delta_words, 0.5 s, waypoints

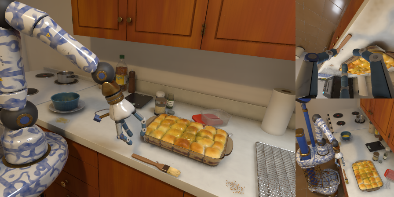R -26 378 576, 43 90 -1, 40 -18 90, 47, tips 0 -32 146, 27 16 146, -27 15 146. Camera 486, 3 37 93, 100 -7 0

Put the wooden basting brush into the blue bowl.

R right 39 down 82 away 4 tipaway 1 tipleft 25 open 1t500500500i500500500m500500500
